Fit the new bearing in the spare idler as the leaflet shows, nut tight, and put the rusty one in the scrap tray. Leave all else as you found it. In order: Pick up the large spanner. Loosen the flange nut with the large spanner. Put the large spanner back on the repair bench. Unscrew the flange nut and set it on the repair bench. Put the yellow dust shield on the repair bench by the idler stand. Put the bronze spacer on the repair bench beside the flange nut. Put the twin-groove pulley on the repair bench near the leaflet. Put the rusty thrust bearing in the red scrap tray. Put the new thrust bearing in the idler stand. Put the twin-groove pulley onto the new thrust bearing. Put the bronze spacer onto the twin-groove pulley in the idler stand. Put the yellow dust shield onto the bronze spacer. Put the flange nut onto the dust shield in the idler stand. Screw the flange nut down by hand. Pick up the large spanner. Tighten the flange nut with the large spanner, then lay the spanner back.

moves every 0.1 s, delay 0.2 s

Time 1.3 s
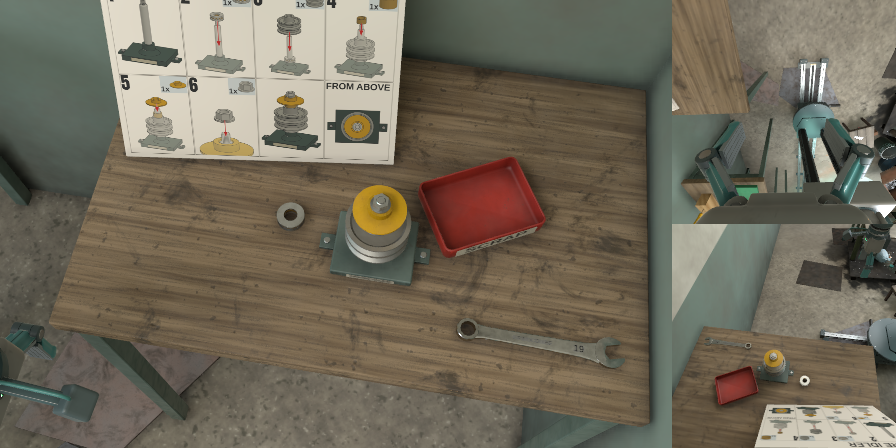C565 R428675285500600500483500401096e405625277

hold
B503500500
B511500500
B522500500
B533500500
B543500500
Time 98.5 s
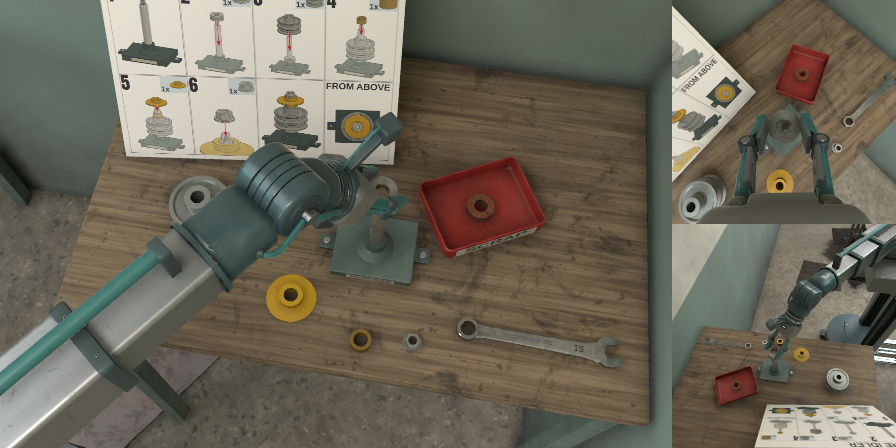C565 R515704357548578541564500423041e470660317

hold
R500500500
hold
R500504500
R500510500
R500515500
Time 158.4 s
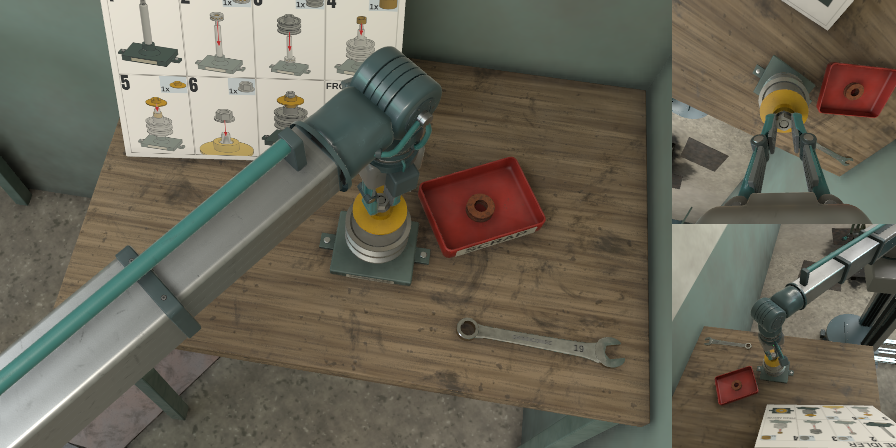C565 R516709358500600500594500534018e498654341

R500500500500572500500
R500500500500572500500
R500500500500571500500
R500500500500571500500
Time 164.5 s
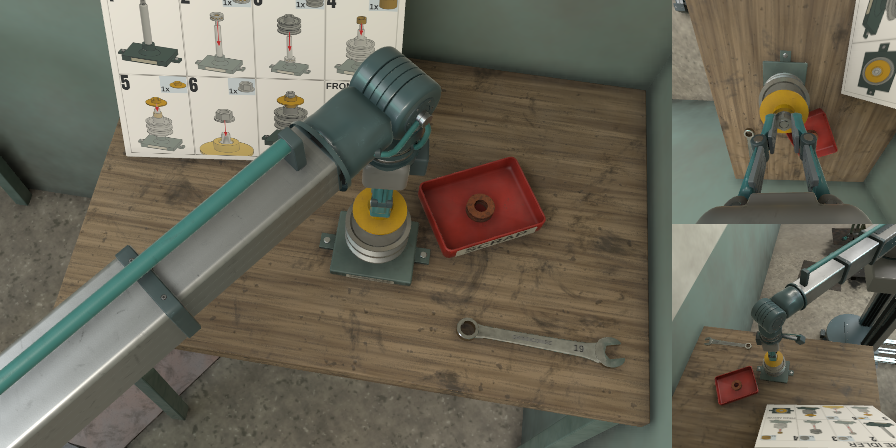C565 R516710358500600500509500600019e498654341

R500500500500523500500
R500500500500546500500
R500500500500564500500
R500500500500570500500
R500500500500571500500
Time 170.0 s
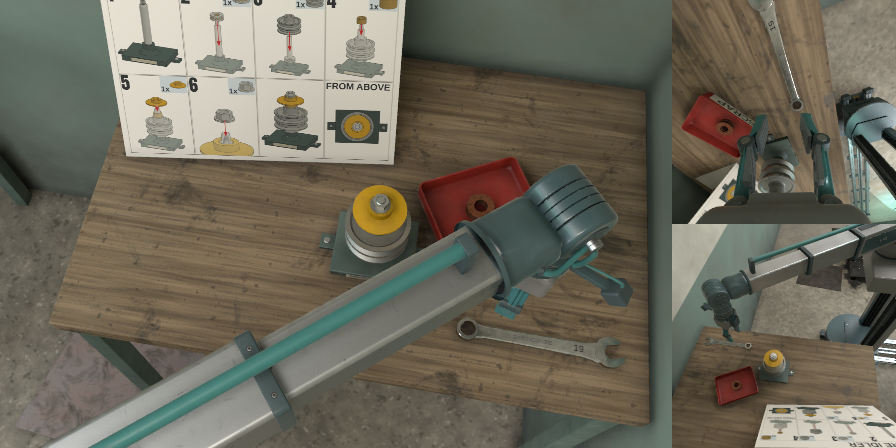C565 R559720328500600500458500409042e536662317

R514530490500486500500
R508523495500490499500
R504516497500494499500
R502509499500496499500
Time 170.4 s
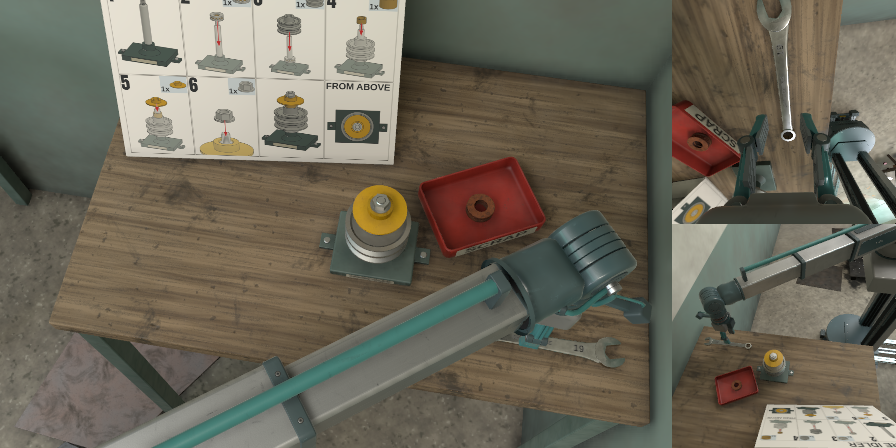C565 R566732323499600500478500402042e544673312

hold
R500502500
hold
hold
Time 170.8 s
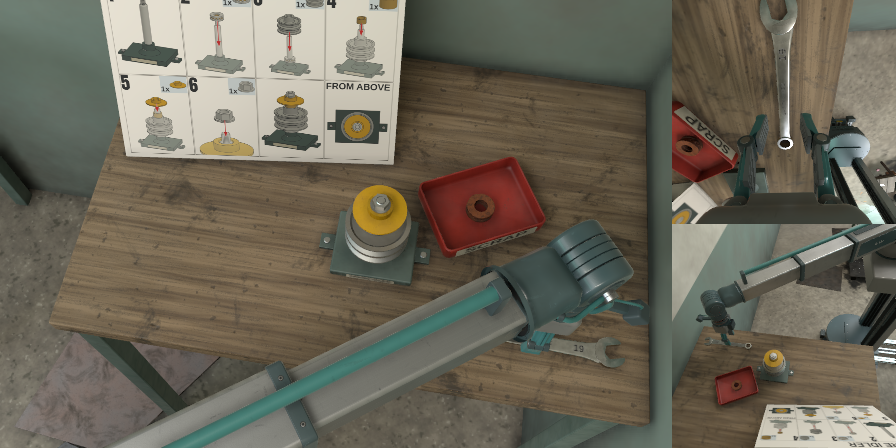C565 R567736323500600500483501402042e545677311

hold
R506505499499500501500
R512512498
R516521497
R516527498
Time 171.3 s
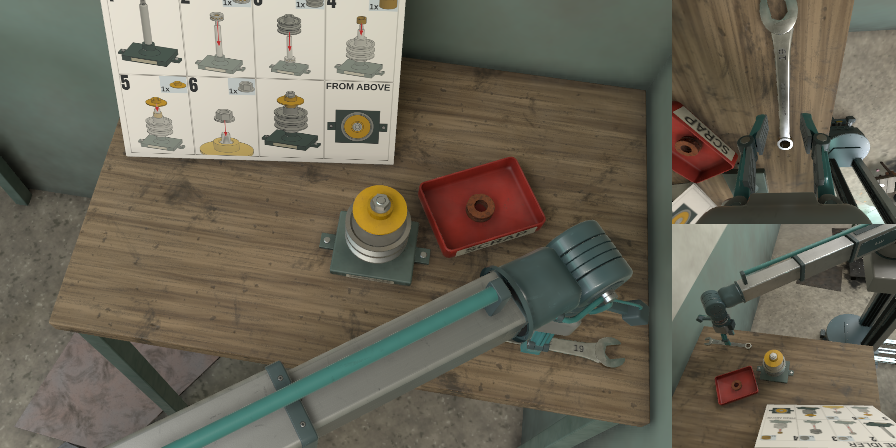C565 R567736323500600500483500401042e545678311

R511525498
R506520500
R502513500
R500509500
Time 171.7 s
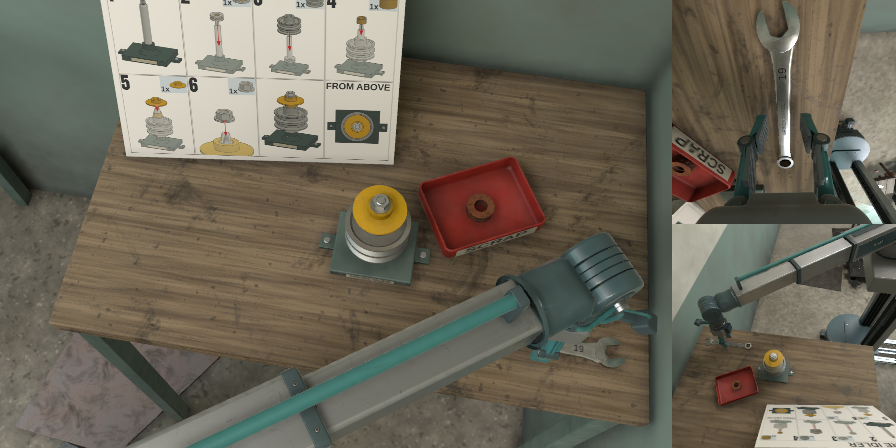C565 R572744322499600500483499401042e550685311

hold
R500502500
hold
R500500500500500500468
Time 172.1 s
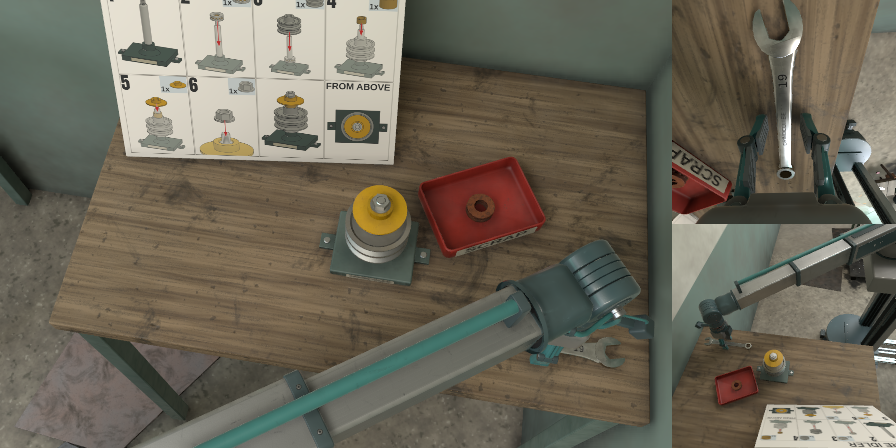C565 R573748322499600500483500401042e551688311

hold
hold
hold
hold
hold
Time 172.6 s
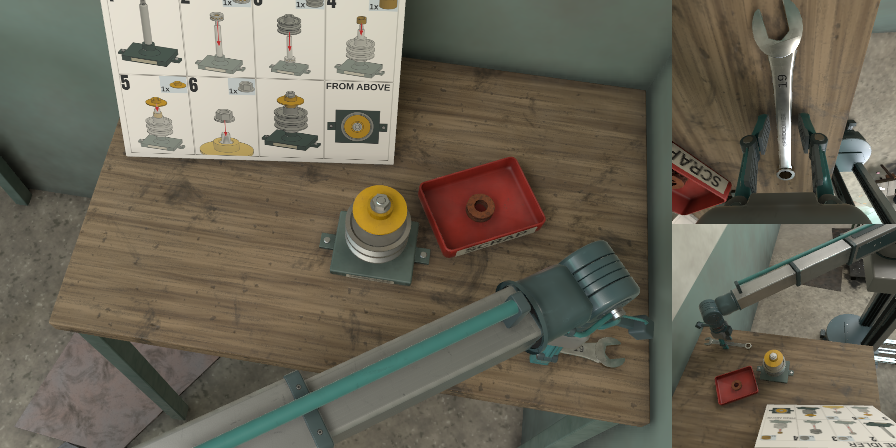C565 R573748322499600500483500401032e551688311

hold
hold
hold
hold
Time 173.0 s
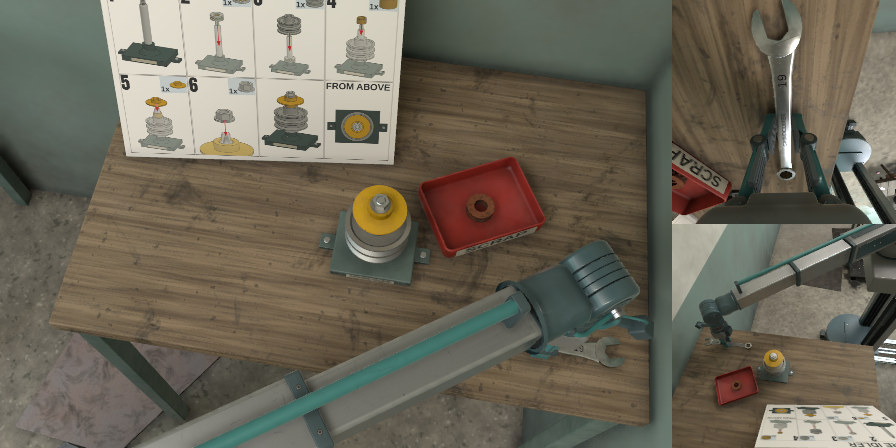C565 R573748322499600500483500402019e551688311

R500493500
R498484500
R489471495500496500500
R478461491500491499500
R464455489500487499500
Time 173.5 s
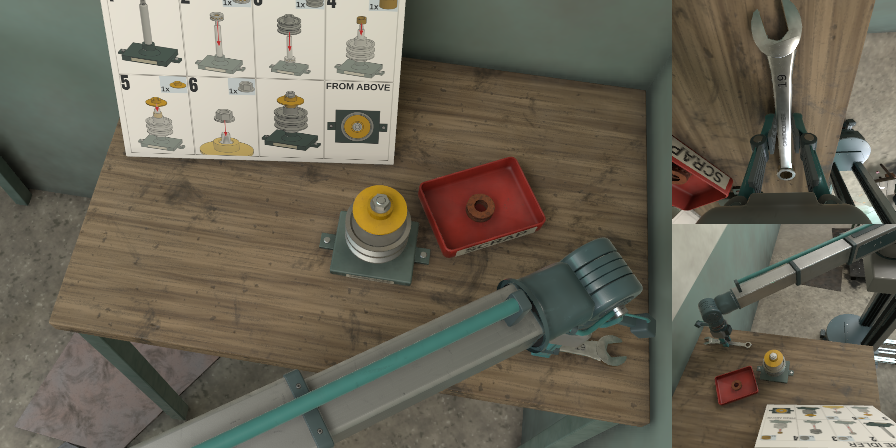C565 R573745322499600500483499401019e551686311

R453454491500485499500
R444458495500485500500
R440462499500485500500
R437467502500484500500
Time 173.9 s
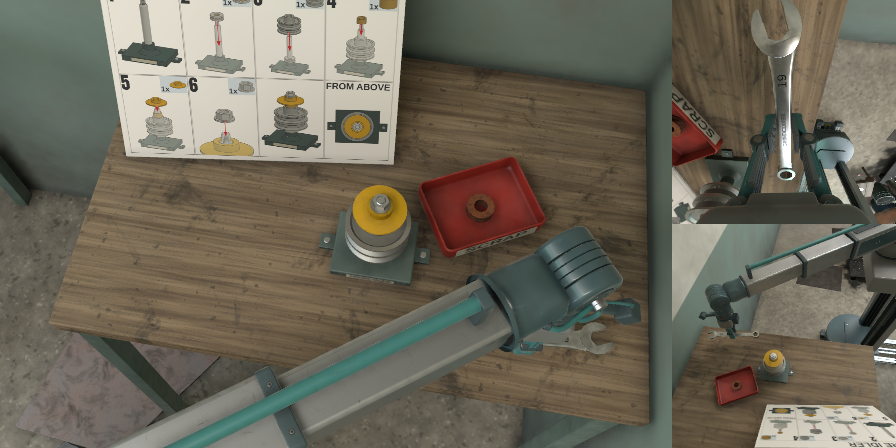C565 R560730319501600500498500400019e540674308

R436470506500484500500
R434475508500484500500
R434477510500484500500
R433480511500484500500
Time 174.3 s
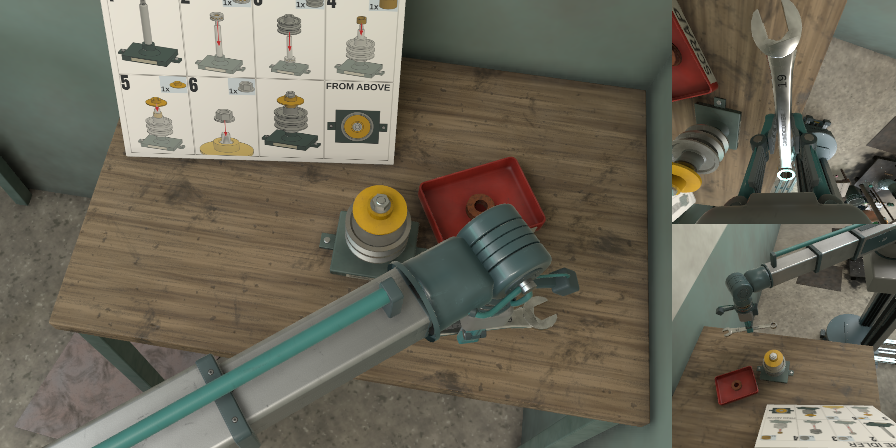C565 R539719320501600500516500401019e519664307

R432482513500484500500
R432484515500485500500
R433486517500485500500
R435489519500485500500
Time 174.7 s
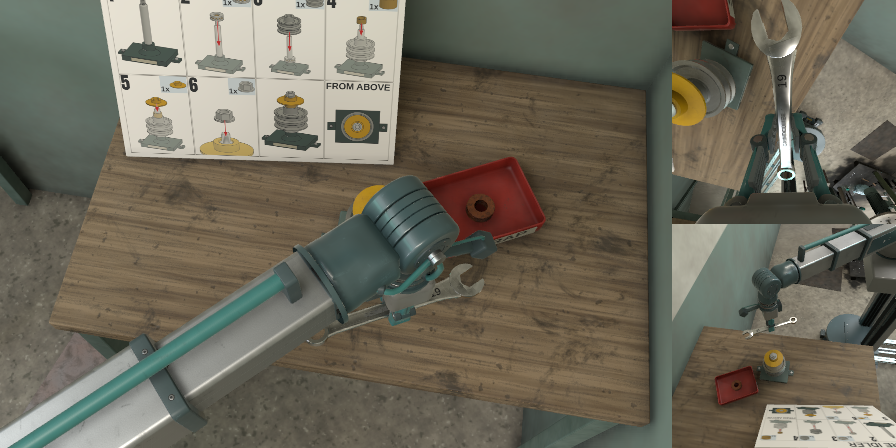C565 R516713324502600500534499406019e498658309

R440491521501486500500
R452495521501488500500
R467498520501491500500
R485501517500494500500
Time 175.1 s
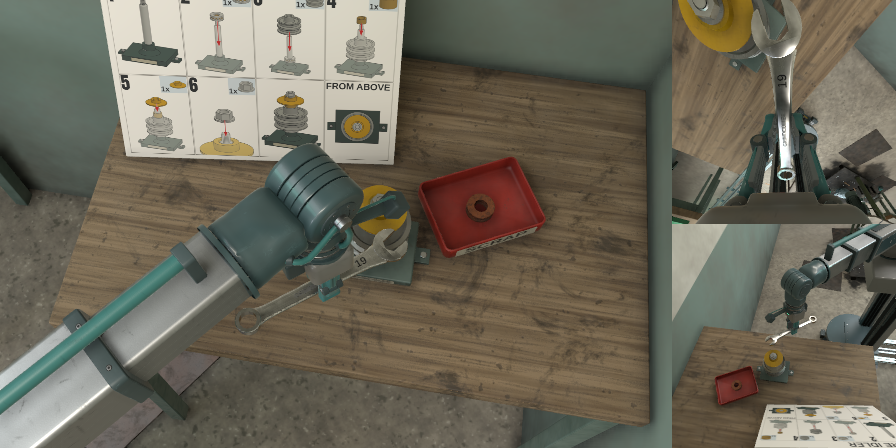C565 R495709331502600500550499413019e477654314

R498502514
R504503509
R505502506
hold
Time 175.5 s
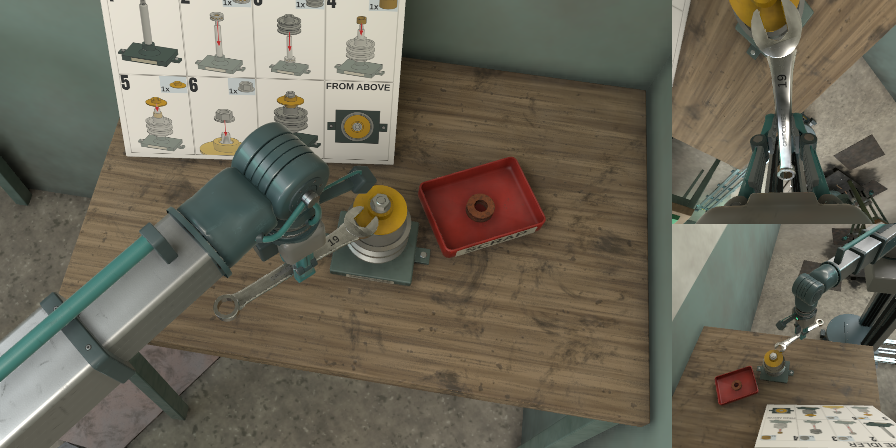C565 R490709336502600501555499417019e470654318

hold
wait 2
R501500501
R502500502
R503500503
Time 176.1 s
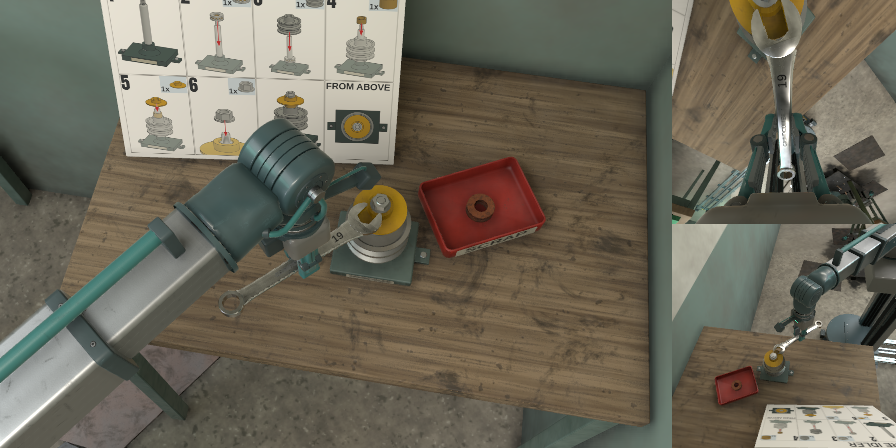C565 R491710337502600501556499417019e471655320

R503500504
R503499504
R503499503
R502499503
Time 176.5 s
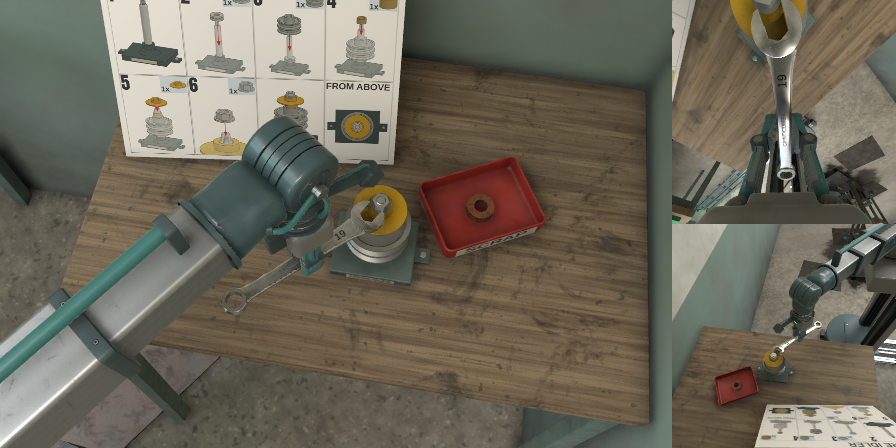C565 R492710338502600501555499417019e472655321

R502499502
R503500503
R504500504
R505500505
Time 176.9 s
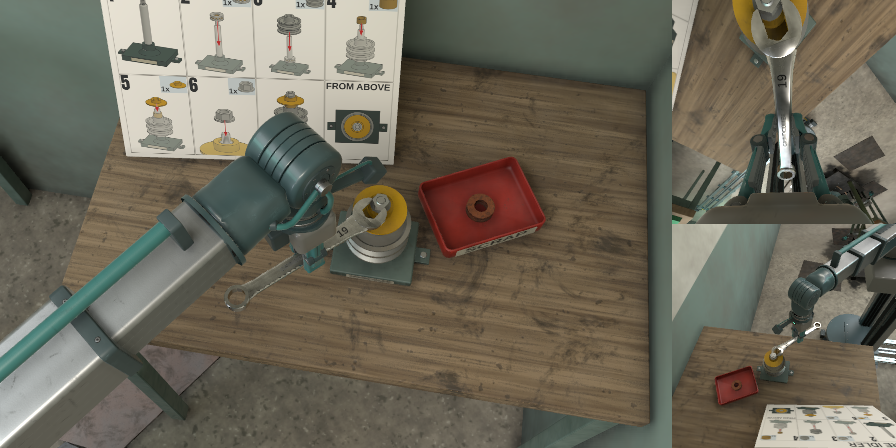C565 R492710339502600501556499417019e473655322

R505499506
R505499506
R505499506
hold
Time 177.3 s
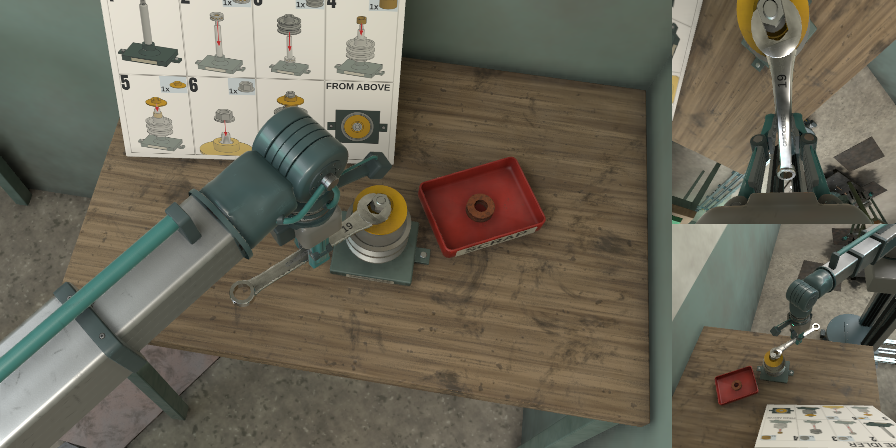C565 R494710341502600501556499417019e475655323

hold
R501500501
hold
hold
hold
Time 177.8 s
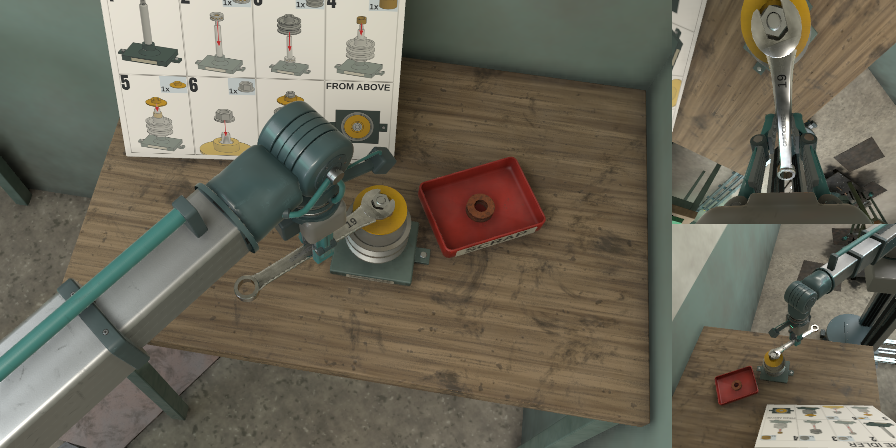C565 R495710342502600501556499417019e476655325

hold
R498499502500503500500
R497499504500505500500
R496499505500508500500
R496499506501508500500
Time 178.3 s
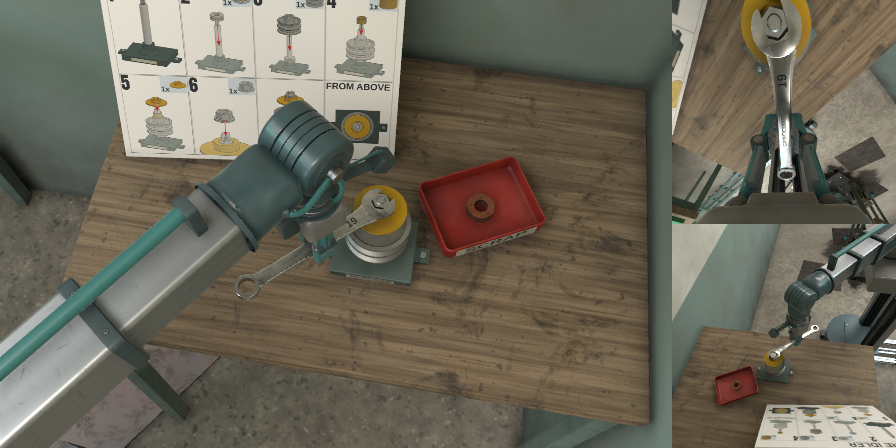C565 R495710343502600501554499416019e476655325

R496499506501509500500
R496500507501509500500
R496500507500509500500
R496500507500509500500
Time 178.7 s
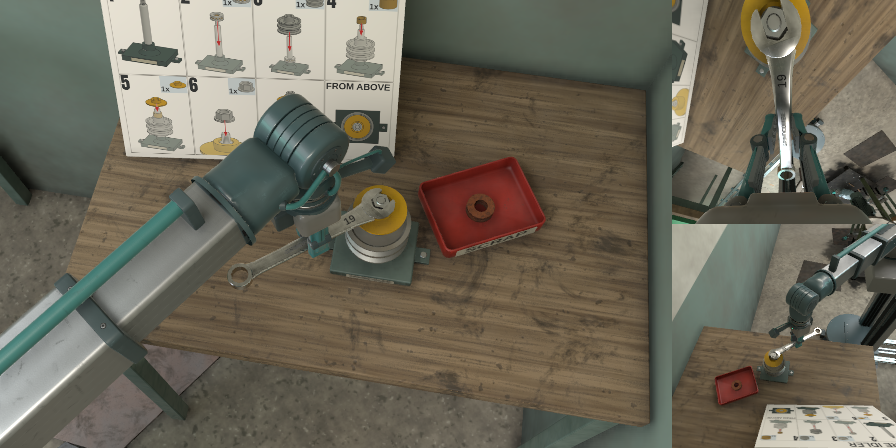C565 R494710345502600501547500412019e475655327

R496500507500509500500
R496500508500509500500
R496500508500509500500
R496500508500510500500
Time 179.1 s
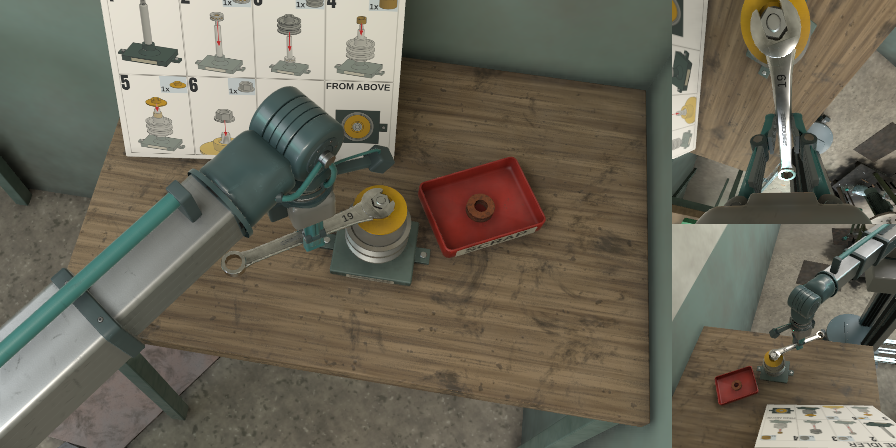C565 R493710347502600500538500408019e474655329

R496500508500510500500
R497500509501510500500
R497500509501510500500
R497500509501509500500
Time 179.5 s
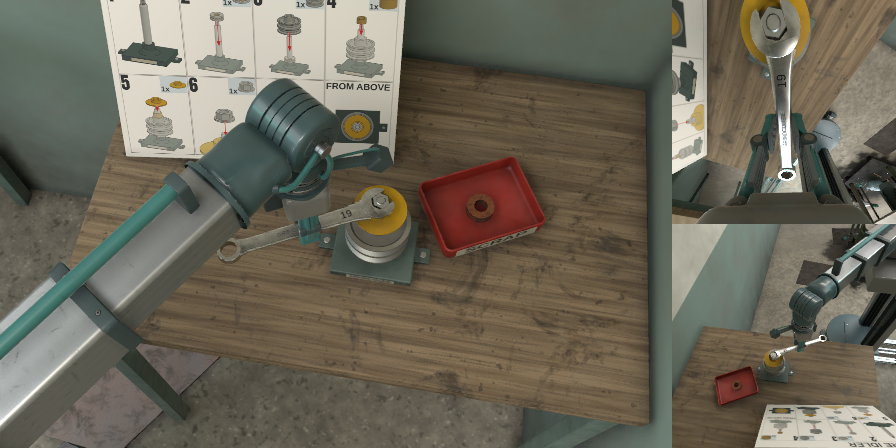C565 R492710349502600500529499404019e473655331

R498500508501508500500
R498500506501506500500
R499500505501505500500
R499500505501505500500
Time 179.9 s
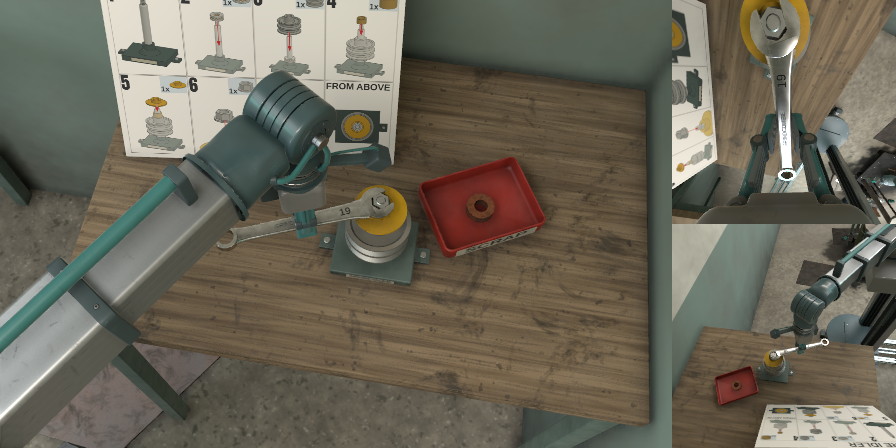C565 R491710351502600500521499402019e473655333

hold
R499500505501504500500
R499500505501504500500
R499500505501505500500
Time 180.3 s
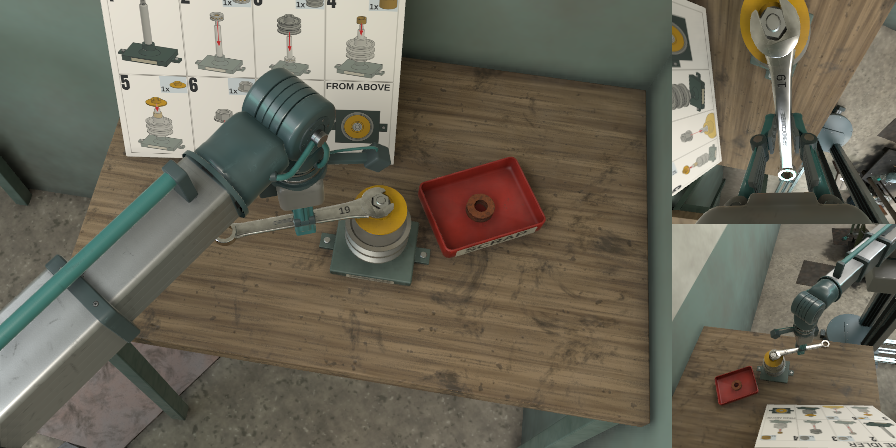C565 R491710352502600500518499402019e473655334

R499500505501505500500
R499499505
R499499505501505500500
R499500506
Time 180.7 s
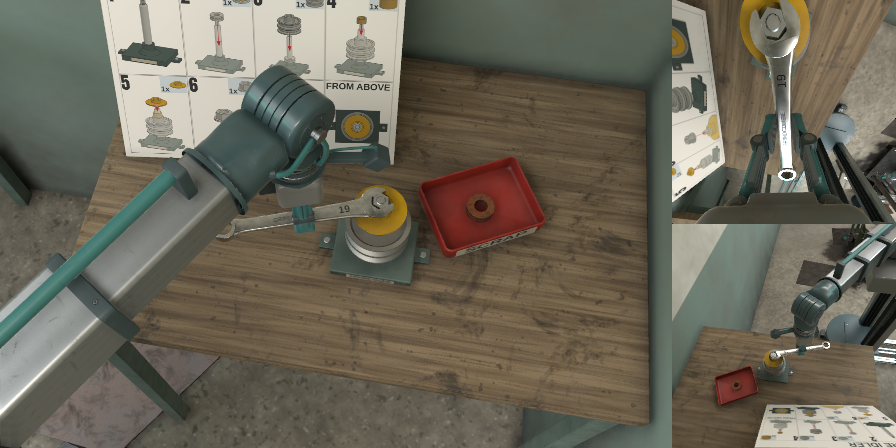C565 R491710353502600500515499401019e473655335

R500500501500500500500
hold
hold
hold
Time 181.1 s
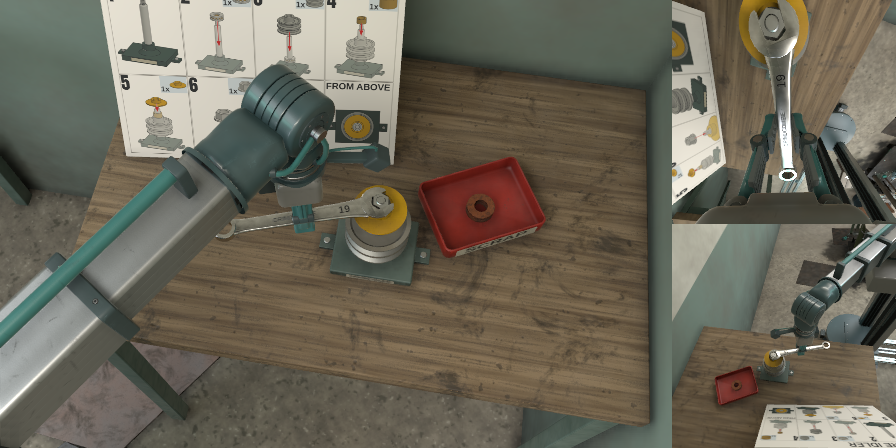C565 R491710353502600499514499401019e473655335

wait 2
R500500499500499500500
R499500497500497500500
R493500494
R486499491
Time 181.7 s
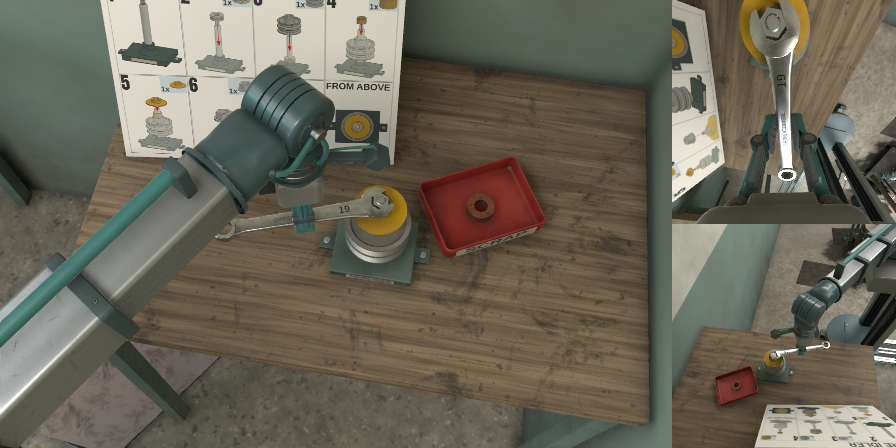C565 R491710352503600499515499401019e473655335

R483497490500499500500
R486495490
R496496487500501500500
R509497482500502500500
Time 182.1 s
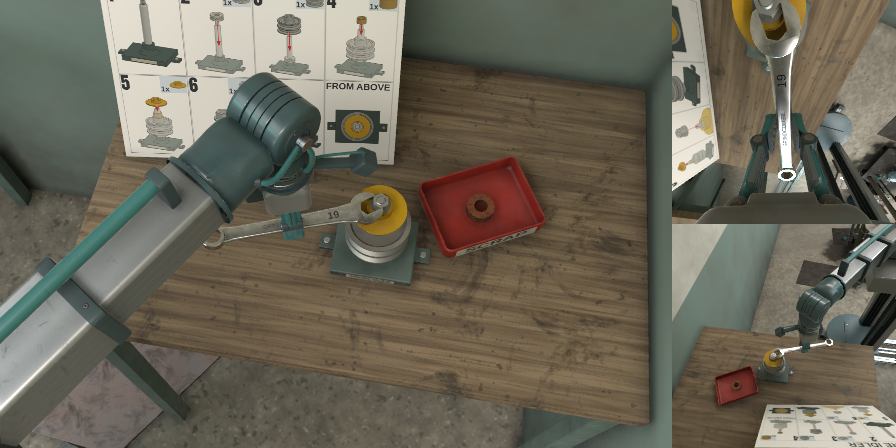C565 R487710350502600499518499402019e469655332

R529500476500504501500
R545503472500506501500
R557506471500507501500
R562509472500507500500
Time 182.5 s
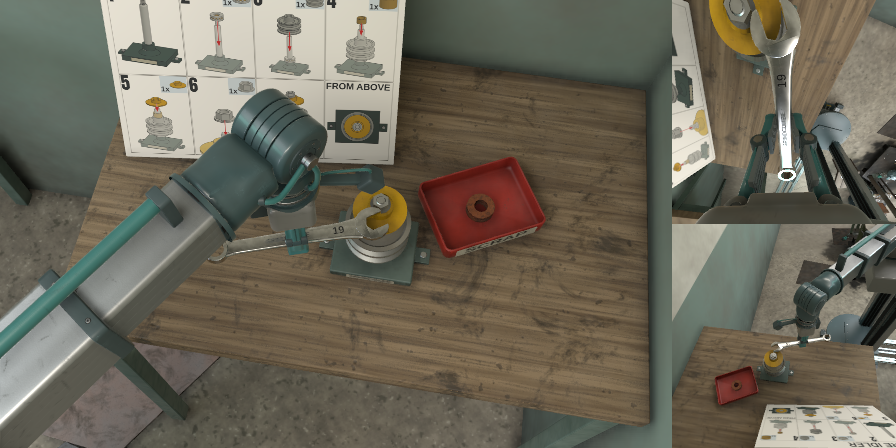C565 R491709343502600500515499401019e470654327

R564511473500507500500
R564512474500507500500
R564514476499508500500
R564516477499508500500
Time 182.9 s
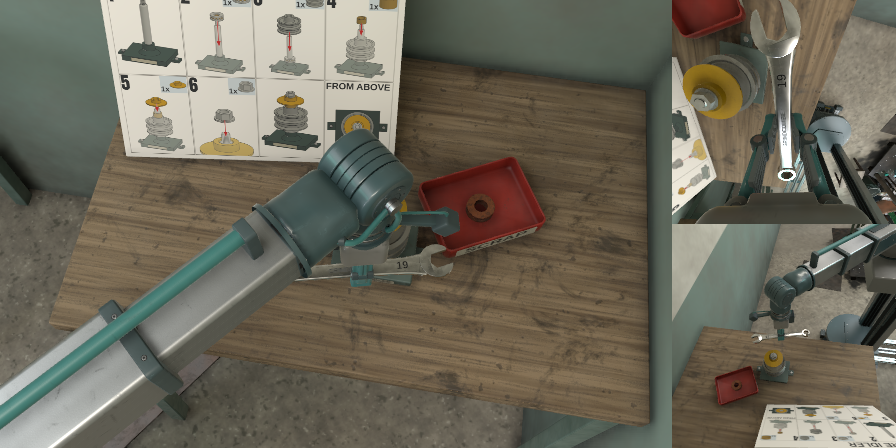C565 R511712334501600500507500400019e489656319

R564518479500508500500
R564520480500507500500
R564522483500507499500
R563525485500507499500
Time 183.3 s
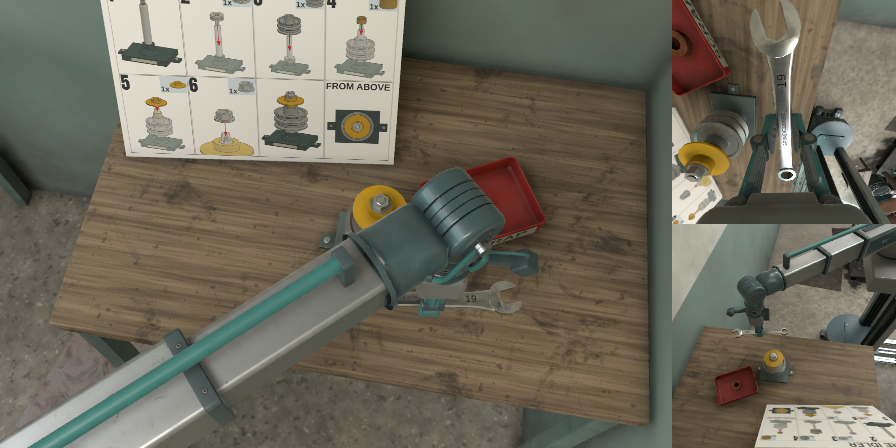C565 R533718326500600499497499400019e509661314

R562528488500507500500
R560533491500507500500
R555537496500507500500
R549540501500507500500
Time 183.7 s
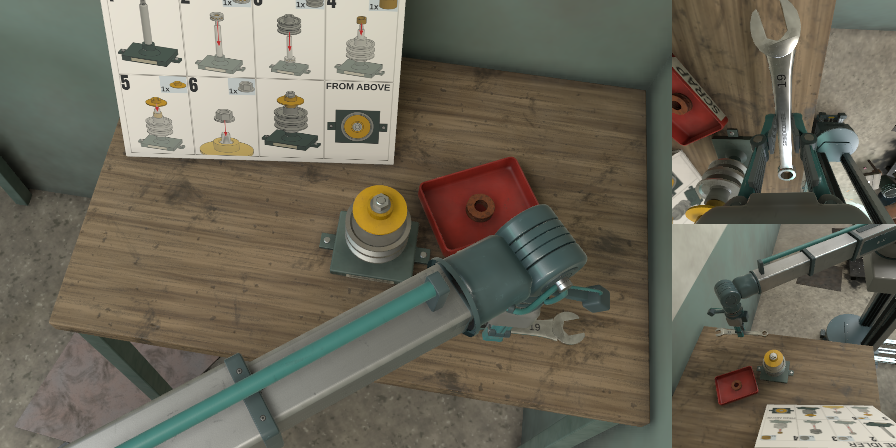C565 R554727321500600499489499401019e530668310

R538538505500506500500
R527533506500505500500
R515526505
R506519503
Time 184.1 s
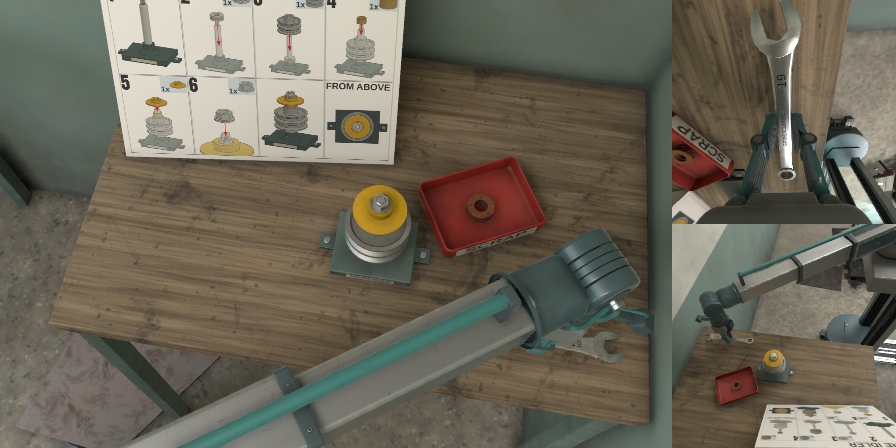C565 R570740321499600499482499402019e547680310

R501512501
R500508501
hold
R500502500500500500523
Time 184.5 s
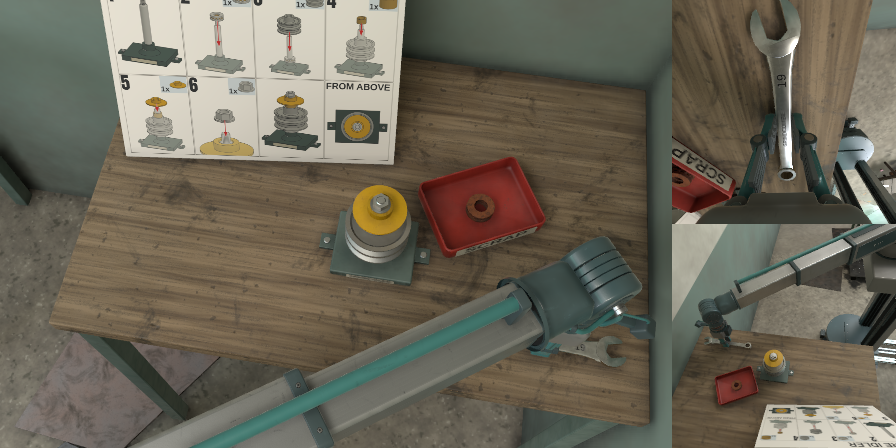C565 R573747322499600499480499402019e551687311

hold
hold
hold
hold
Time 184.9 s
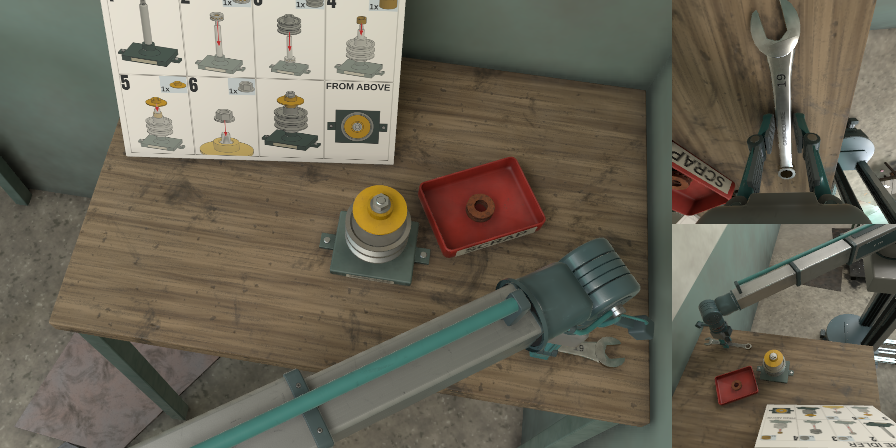C565 R573747322500600499480499402030e551688311

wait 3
R500490500
R500479500500499500500
R498463498
R495453496
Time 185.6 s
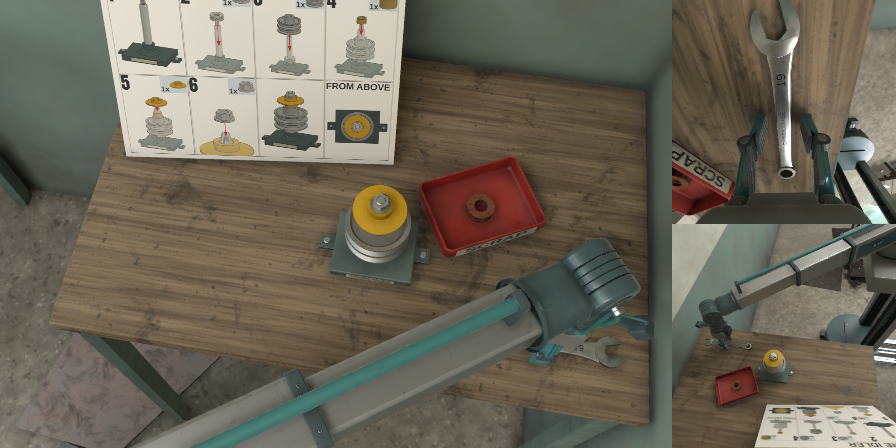C565 R573747322499600499480499402042e551687311

R491447493
R488448491
R488454490
R490463491
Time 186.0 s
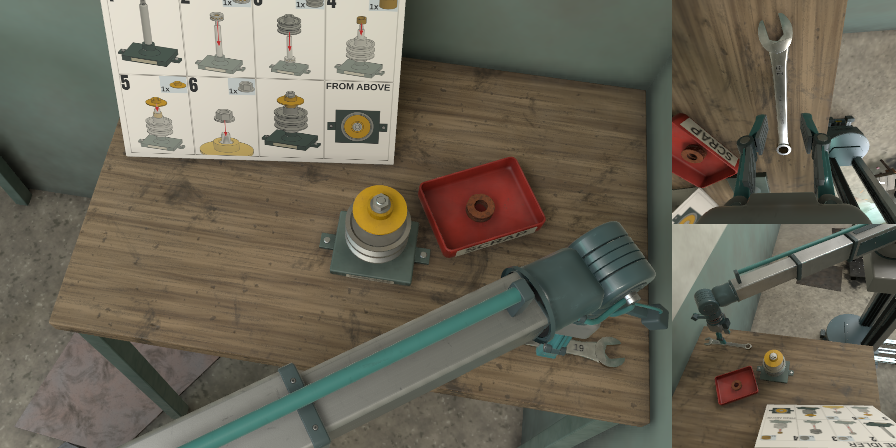C565 R571733321500600499481499402042e549675310

R493472493
R495480495500500500500
R497486497
R498491499
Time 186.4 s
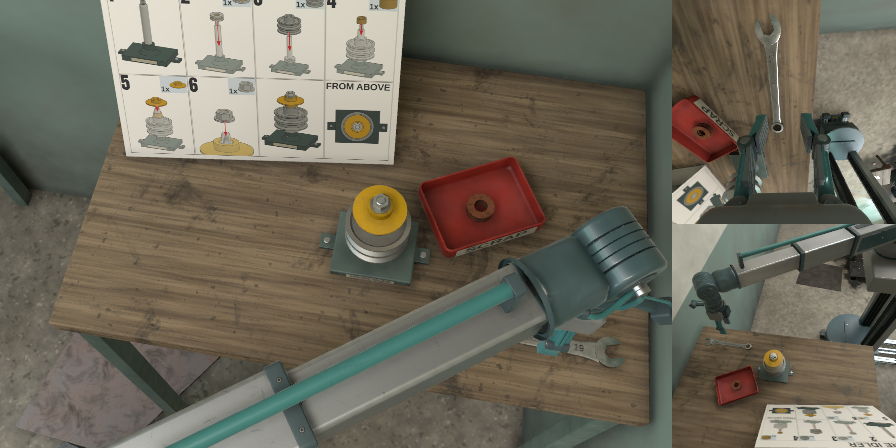C565 R568719318500600499481499402042e546662307

hold
hold
hold
hold
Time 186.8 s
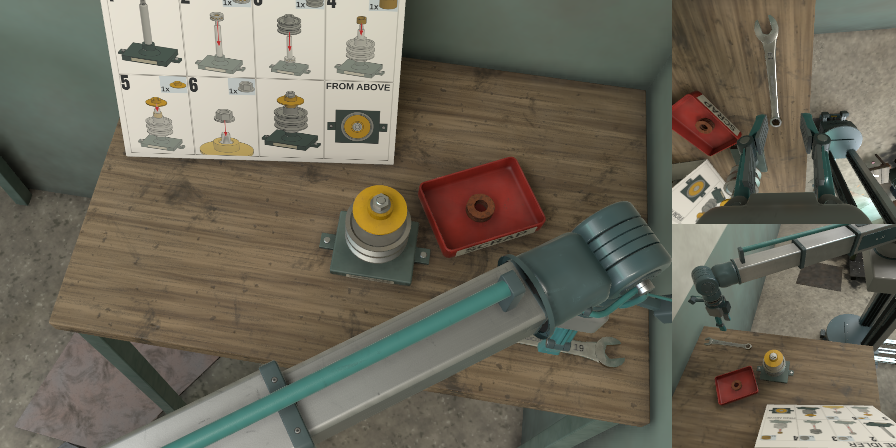C565 R567715317500600499481499402042e545659307

hold
hold
hold
hold
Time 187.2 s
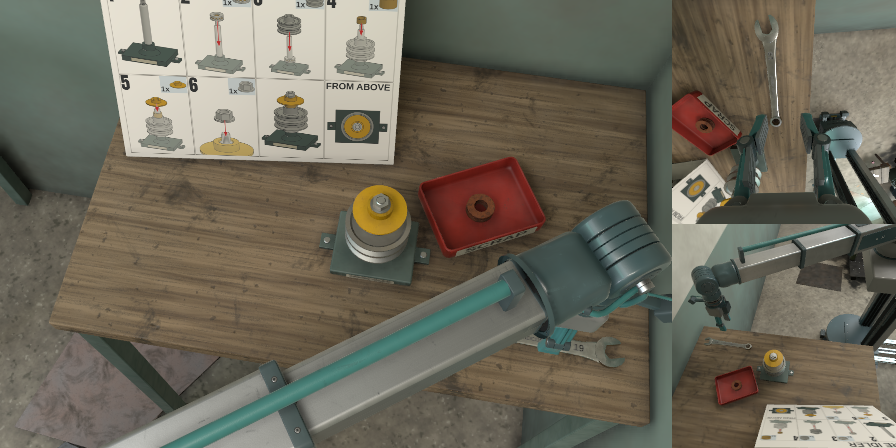C565 R567715317500600499481499402042e545659307

hold
hold
hold
hold
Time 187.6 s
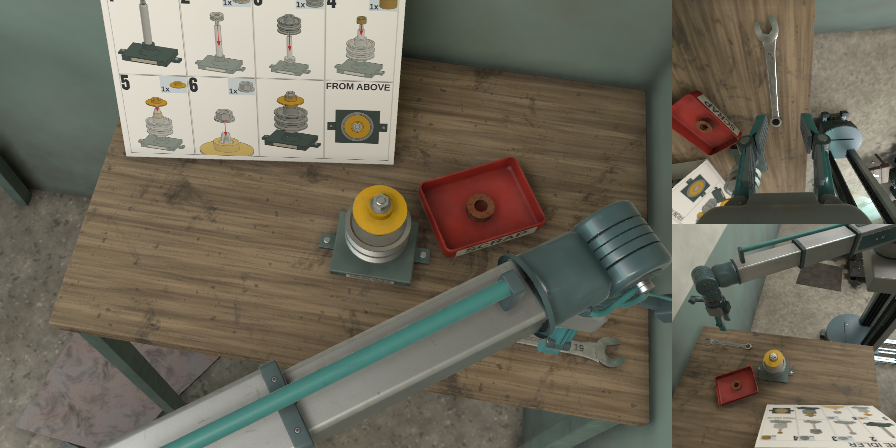C565 R567715317500600499481499402042e545659307

done
